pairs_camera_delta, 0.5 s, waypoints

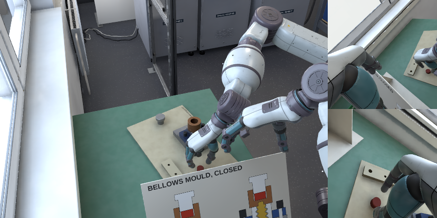R 132 192 1215, 4 76 65, -97 20 -16, 23, tips 21 28 154, 22 88 155, 9 54 93. L 240 93 879, 4 76 65, 99 6 -13, 119, tips 21 14 152, 30 -130 154, 6 -130 154. Camera 998, -4 -76 -65

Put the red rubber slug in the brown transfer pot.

R: position x=+0 y=+16 z=+14 rotation rx=+0.0 ry=+0.3 rz=-0.4 grip=-6 thumb thumb_x=+0 thumb_y=+6 thumb_z=+0 index index_x=+0 index_y=-4 index_z=+0 middle middle_x=+0 middle_y=+1 middle_z=+0 | L: position x=+0 y=+0 z=+0
